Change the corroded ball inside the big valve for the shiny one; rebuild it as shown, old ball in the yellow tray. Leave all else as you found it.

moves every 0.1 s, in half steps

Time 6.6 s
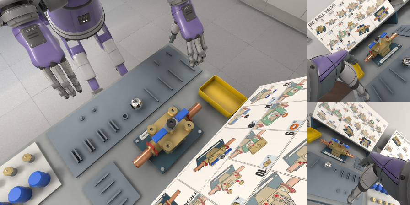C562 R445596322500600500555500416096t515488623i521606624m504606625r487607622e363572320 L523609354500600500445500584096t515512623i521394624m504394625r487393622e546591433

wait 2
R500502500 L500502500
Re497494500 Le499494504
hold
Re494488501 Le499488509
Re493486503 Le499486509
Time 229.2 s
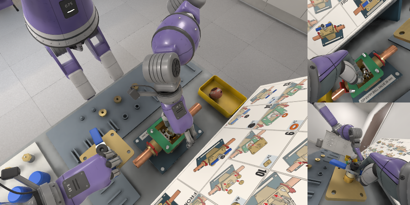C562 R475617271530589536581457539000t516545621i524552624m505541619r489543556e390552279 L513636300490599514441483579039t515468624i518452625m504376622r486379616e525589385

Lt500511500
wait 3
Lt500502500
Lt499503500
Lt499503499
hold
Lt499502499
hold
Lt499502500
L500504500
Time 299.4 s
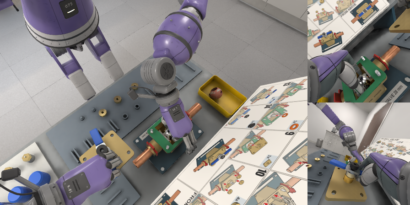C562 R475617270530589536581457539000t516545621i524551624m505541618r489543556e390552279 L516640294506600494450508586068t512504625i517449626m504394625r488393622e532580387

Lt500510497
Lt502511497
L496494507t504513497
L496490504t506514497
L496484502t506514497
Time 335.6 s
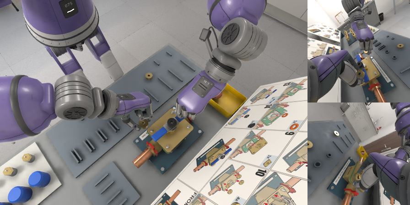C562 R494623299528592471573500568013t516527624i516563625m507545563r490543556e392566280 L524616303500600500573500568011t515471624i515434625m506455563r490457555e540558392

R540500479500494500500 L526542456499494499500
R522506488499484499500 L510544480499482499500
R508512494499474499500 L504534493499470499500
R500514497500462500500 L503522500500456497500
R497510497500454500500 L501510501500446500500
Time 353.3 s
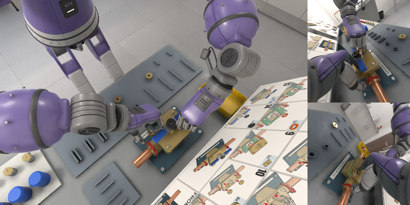C562 R499629294528591470573500569032t515514625i515577625m507544574r490540566e398570281 L526629302500600500573500568031t515486624i516424625m506456574r490460566e536566387

R497494521 L502494477i499498500
R495498506i500502500 Li499496500
hold
Ri500501500 L501500501
hold
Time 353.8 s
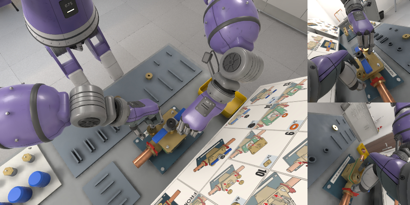C562 R498628297528591470573500568032t515514625i515579625m507544574r490540566e397570281 L527629299500600500573500568032t515486624i515421625m506456574r490460566e535566384

hold
R469504502 L531500498
R446508500e448490499 L557500500
R461506486 L537500512
R497500473 L503500527
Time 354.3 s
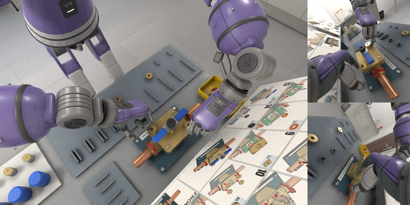C562 R491629296528591470573500568033t515514625i515580625m507544574r490540566e390569281 L534628300500600500573500568032t515486624i515421625m506456574r490460566e534566382

R519500466 L482502535
R532500464 L471504533
R536502481i498491500 L463504515501502501500i504511501e511494521
R532502510i499487500 L468502490i504515501
R515500540i500490500 L484500461i502512500
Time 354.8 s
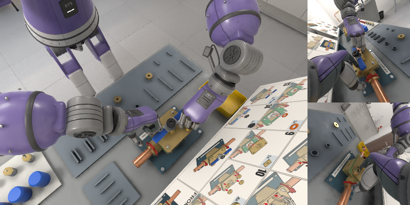C562 R497630292528591470573500569033t515514625i515581625m507544574r490540566e397569281 L528629304500600500573500568034t515486624i515418625m506456574r490460566e537565388

R491500551i500499500 L509500449i500503500
R465500527i500502500 L534500471i499498500
R449500494 L548500506i499496500
R469498472i501502500 L531500528
R501500466e498488496 L500500535
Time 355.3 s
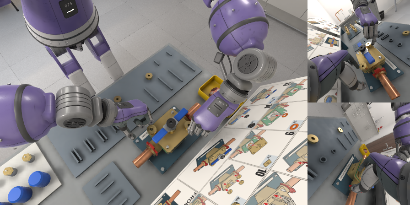C562 R491630297528591470573500568032t515514625i515578625m507544574r490540566e390569281 L534629299500600500573500568032t515486624i515422625m506456574r490460566e534567382

R521500465i500501500 L482502535e527492548
R531500466 L471502533i502504500e521492540
R536500481i498492500 L465502515i504511501e510494519
R533502508i498488500 L468502490i504515500
R516502539i499490500 L485500460i502513500
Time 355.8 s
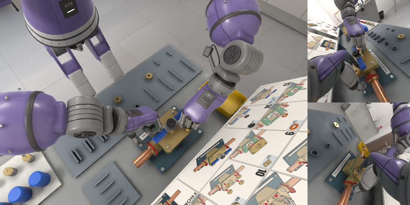C562 R497630292528591470573500569034t515514625i515582625m507544574r490540566e397569281 L528629304500600500573500568034t515486624i515417626m506456574r490460566e537565389

R493498553i500498500 L508498446i500504500
R463500529i501502500 L534500471i499498500
R447500493 L547500507i499496500
R469500472 L530500530
R498500466 L503500535
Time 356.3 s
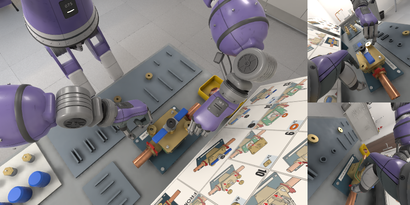C562 R491630296528591470573500568032t515514625i515579625m507544574r490540566e390568281 L534629300500600500573500568032t515486624i515422625m506456574r490460566e534567383

R522500466 L482502535i500499500e524492545
R529500464 L469504531e521492540
R536500481i498492500 L463502515i504511501e510496519
R533502508i498488500 L468502490i504515501e497500492
R516498539i499490500 L485498460i502512500e478500459
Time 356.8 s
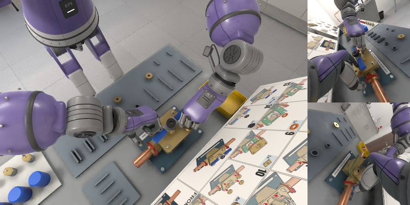C562 R498630292528591470573500569033t515514625i515579625m507544574r490540566e397569281 L527629304500600500573500568033t515486624i516421626m506456574r490460566e537565389

R493500553i500498500 L508500446i500503499
R465500527i500502500 L534500471i499498500
R447502493 L547502507i499496500
R469500472 L530500530
R500500467 L502500534
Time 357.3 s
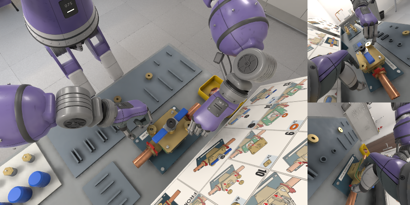C562 R491630296528591470573500568032t515514625i515579625m507544574r490540566e390568281 L534629300500600500573500568032t515486624i515421625m506456574r490460566e534566382

R522500466e518492498 L483500533
R531500466e527494497 L469502531
R537500477i498496500e534500498 L463504515i504511501
R537502504i498489500e534504501 L470502489i504515500
R518502537i499490500e520504502 L485500460i502512500
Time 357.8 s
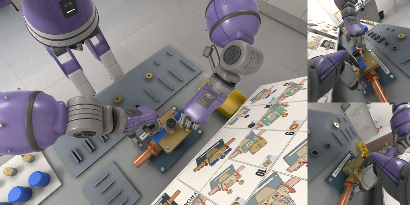C562 R498630292528591470573500569033t515514625i516580625m507544574r490540566e397568281 L527629303500600500573500568033t515486624i516421626m506456574r490460566e537566388

R491500551i499498500e497504500 L507498447i500504500
R462500527i500501500e466500499 L533500473i499498500
R450500493i500503500e449492500 L547500507i499496500
R470500473 L533498529
R500502467 L502502537
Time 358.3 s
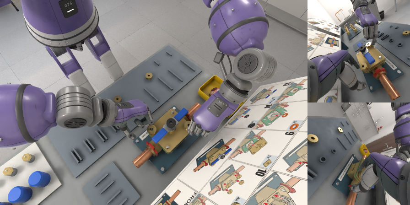C562 R491630296528591470573500568032t515514625i515579625m507544574r490540566e391567281 L534628300500600500573500568032t515486624i515422625m506456574r490460566e533566382

R519500466 L482502535
R529498464i499498500 L469504531e522492541
R538502475 L460504515i504511500
R538504502i497490500 L468504490i504515501
R518500537i499490500 L486500458i502512500
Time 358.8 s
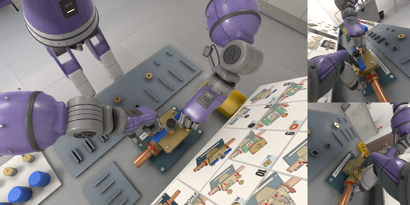C562 R498630292528591470573500569033t515514625i515580625m507544574r490540566e397568281 L527629303500600500573500568033t515486624i516421625m506456574r490460566e537565388

R491500551 L507500447i500504500
R463500529i500499500e469494499 L533498473i499498500
R450500493i500502500e452486497 L547500507i499496500
R470500473i501503500 L531500528
R498502466i500502500 L502502537
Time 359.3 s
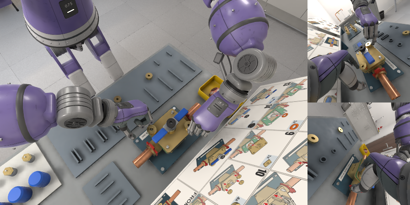C562 R491630296528591470573500568032t515514625i515578625m507544574r490540566e391567280 L534629300500600500573500568032t515486624i515422625m506456574r490460566e534567382

R521498465 L482498535i500499500
R529498464 L469502531
R540500477i498499500 L457504515i504510500e510494519
R542504498i497492500 L467504492i504514500e498494493
R524500524i498491500 L481496470i502511500e487496472
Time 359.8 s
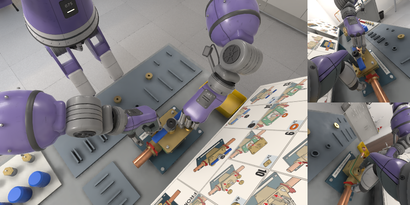C562 R498630292528591471573500569033t515514625i516581625m507544574r490540566e397567280 L527629304500600500573500568033t515486624i516421625m506456574r490460566e537566389

R505492534 L494492465i500503500e481498464
R496494523i499500500 L502492477i499498500
R496498507i501502500 L503496494
R497502500 Li499497500
hold
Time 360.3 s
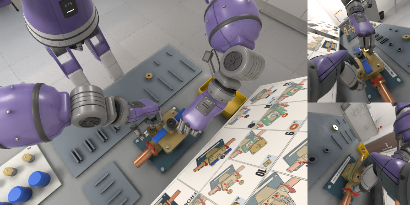C562 R498629297528591470573500568032t515514625i515579625m507544574r490540566e398567280 L527628299500600500573500568032t515486624i515422625m506456574r490460566e535565384

hold
hold
R500476500 L500476500
R499454499501502501500 L499454501
R493454499509502508500 L492442517497500497500
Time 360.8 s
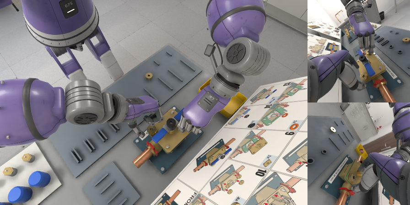C562 R498623297527592471574500568033t515514625i515579625m507544574r490540566e397565280 L526621299500600500573500568033t515486624i515421625m506456574r490460566e536563385

R487472499518500516500 L486450536496500496500
R484480499524500521500 L482472556487500488500e537470582
R482484500527500524500 L475496569481500480500
R480488504528500525500 L469508580475500477500
R475492510527500524500e514492499 L467510581473500476500
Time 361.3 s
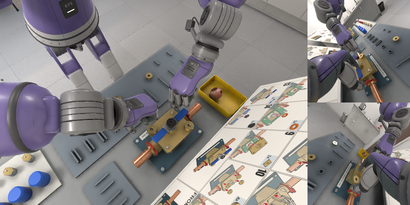C562 R493619298509599491573500568033t515514625i515579625m507544574r490540566e400562280 L522617314514598486573500569033t515486624i515421625m506456574r490460566e544556407

R469502523519504517500 L466514580475500477500
R461512537509508511500 L462520578476502479500
R449528559503512506500 L456528579485502487500
R443534572501514501500 L453534579
R448530566503514500500 L459534563
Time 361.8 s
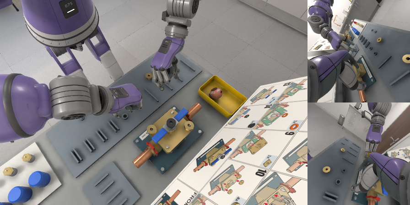C562 R479624312500600500579500561033t515514625i515579625m507544574r490540566e392562279 L511624336528591470573500569033t515486624i515421625m506456574r490460566e545559430

R462524552501510499500e470502503 L468530547
R468522544500508500500 L474526538
R468524544500508500500 L474528541
R463534550501510501500 L462538557
R462542554500510500500 L453546570
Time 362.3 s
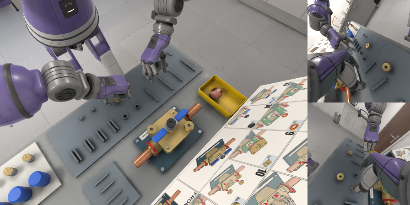C562 R471630323500600500584500554033t515514625i515579625m507544574r490540566e385565281 L504631347528591470573500568033t515486624i515421625m506456574r490460566e542564439

R470552548 L454552569
R481558536 L462552554
R489554525 L474548535
R491542516 L484540518
R493524510 L493524507
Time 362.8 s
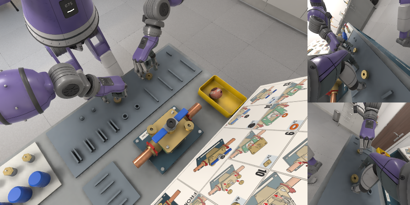C562 R466644333500600500585500552033t515514625i515579625m507544574r490540566e384574283 L495644360528591470573500568033t515486624i515421625m506456574r490460566e538571447

L499508501
hold
hold
hold
R500510500t500505500i500495500 L500510500t500495500i500505500
R500518500 L500518500e501504493
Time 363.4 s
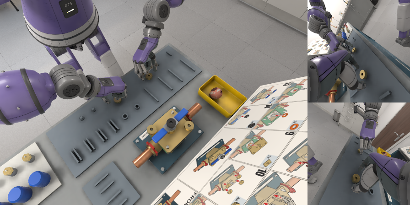C562 R466645333501600500585500552031t515515625i515578626m507544574r490540566e384575284 L495646360528591470573500568031t515485624i515422625m506456574r490460566e538572447

R500520500t500505500i500495500 L500518500t500495500i500505500
R500514500t500504500i500495500 L500514500t500496500i500504500
R500508500t500504500i500495500 Lt500496500i500504500
Rt500504500i500495500 L500502500t500496500i500504500
Rt500505500i500495500 Lt500496500i500504500
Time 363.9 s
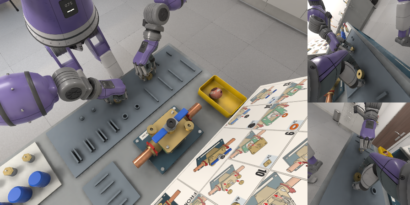C562 R466649333500600500585500552020t516522625i516570626m507544574r490540566e384577284 L495649360528591470573500568021t515478624i515429625m506456574r490460566e538573446

Rt499505500i499495500 Lt500496500i500504500
Rt500505500i500495500 Lt500496500i500504500
Rt500505500i500494500 Lt500496500i500504500
Rt500503499i500496499 Lt500495500i500504500
Rt500509497i501490497m500500499r500500498 Lt500498499i500502499
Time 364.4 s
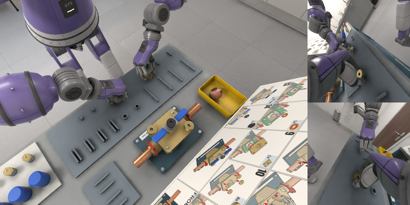C562 R466648333501600500585500552013t515526625i515565626m507544574r490540566e384577284 L495649360528591470573500568013t516473625i515433626m506456574r490460566e538573446

Rt501516495i502485495m500500497r500500497 Lt500492498i501508498m500500498r500500499
Rt502518495i503483495r500500497 Lt501486496i502514496m500500497r500500497
Rt502518495i503483494m500500497r500500497 Lt501483495i502516495m500500497
Rm500500497r500500497 Lt501483495i502516495m500500497r500500497
Rm500500497r500500497 Lt501486496i502513496m500500497r500500497
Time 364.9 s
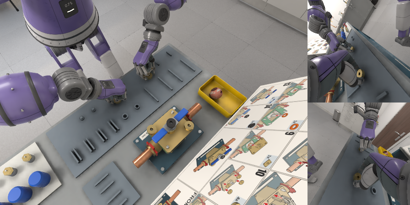C562 R466649333500600500585500552012t515527624i515564625m507544570r490540561e384577284 L495649360528591470573500568011t516471624i515435625m506456571r490460563e538573446

R500496500m500500497r500500497 L500496500t500492498i501508498m500500497
R500490500 L500492500t500493499i501506499m500500497r500500497
R501478499m500500497r500501497 L500486500m500500497
R504466496 L501480499m500500497r500499497
R513452479m500500497e506462487 L507466493m500500497
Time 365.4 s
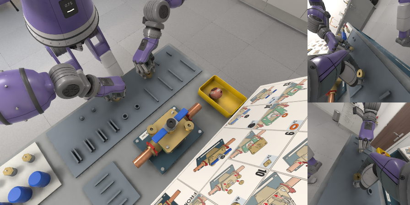C562 R466643332501600500585500552012t515527624i515564625m507544565r490541557e384575284 L495645360528591470573500568012t515472625i515433625m506456565r490459558e538572446

R523438459i502484495m500501498r500501499e509450484 L515454484
R538432440501496501500 L523450462i501509498m500499499r500499499
R549436431501490501500 L528452442t501491497i501510497m500499499
R558444423500486500500 L529454426t501489497i502512497r500499499
R561452420500484500500 L528458421t501487496i502513496r500499499
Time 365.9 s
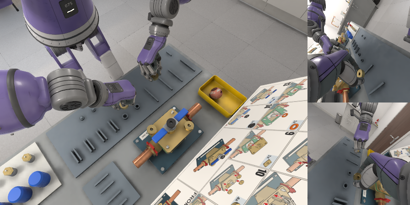C562 R478627315500600500581500558012t515527624i515564625m507545563r490542556e389562280 L501633346528591470573500568012t515472624i515434625m506455563r490458556e542566438

R561456420500484500500 L530462419t501485496i502514496e518476433
R565456419500484500500 L532462416t501483495i502516495
R570462423500486500500 L533468419
R575470425500490500500 L532474416
R581480428e588496512 L533480419
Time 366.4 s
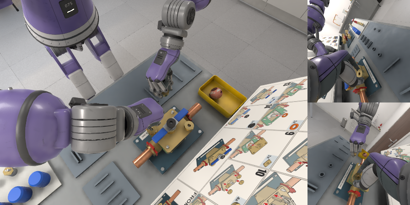C562 R497617294500600501573499568012t515528624i515564625m507545563r490542556e406561280 L510624324528592471573500568012t515471624i515435625m506455563r490457556e545560420

R580492432e593496519 L530488425
R567514447497500500500 L525494439499498499500
R548536468 L518500457499494499500
R526544483497494500500 L507508477499484499500
R510538492499486499500 L501512490500474500500
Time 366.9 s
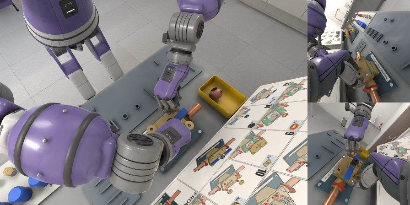C562 R510622284499600501572500570012t515528624i515564625m507545563r490542556e426564286 L514624312530591472569500572012t515471624i515435625m506455563r490457556e544560408

R503524497499480499500 L498512496500462500500
R500514500499476499500 L498510496500452500500
R500506500499474499500 L498504496499448499500e491532483
R500504500500476500500 L498502496497450500500
R500502500499486501500 L497500497497468500500
